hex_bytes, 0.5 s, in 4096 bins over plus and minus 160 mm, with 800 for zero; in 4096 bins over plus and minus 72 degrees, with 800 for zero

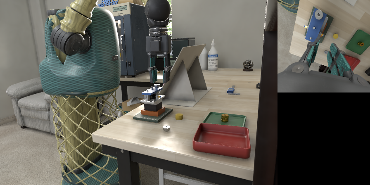R 70 126 756, 0 100 -1, 93 0 -37, 34. Camera 1054, -1 23 97, 100 6 0

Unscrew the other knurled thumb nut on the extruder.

9FF6F180780280BD39B12
